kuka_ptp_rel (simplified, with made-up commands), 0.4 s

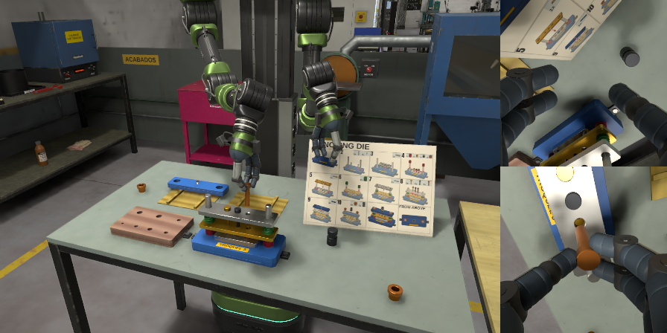R joints -36 49 56 -26 -80 -132, 655 154 1095, -8 2 -100, -97 21 8, 8, tips 0 -12 145, 12 13 147, -12 13 146. L joints 13 5 132 -18 -99 -161, 462 340 1123, 0 0 -100, 77 64 0, 41, tips 0 29 145, 12 -28 146, -12 -29 147. Torso joints 754. Base. Camera 1504 453 1540, -87 -29 -40, -31 95 -2

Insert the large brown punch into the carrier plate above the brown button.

R: PTP_REL {A1 0.02, A2 0.02, A3 0.16, A4 0.02, A5 -0.15, A6 -0.10}
R: GRIP(0.0)
